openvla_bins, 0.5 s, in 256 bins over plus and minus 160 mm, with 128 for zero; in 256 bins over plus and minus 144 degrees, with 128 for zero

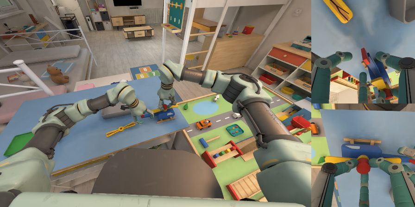R 56 14 636, 0 67 74, -99 -12 11, 26, tips 0 -21 146, 19 12 147, -15 13 146. L -61 82 635, 32 55 77, -34 -70 63, 55, tips 0 38 146, 30 -17 147, -30 -17 147. Base. Camera 594, 0 -67 -74

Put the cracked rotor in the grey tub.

149 107 98 128 127 128 106 128 114 128 140 134 128 115 133 129 97 121 104 127 126 129 118 128 123 129 128 128 128 128 128 128 128 128 128
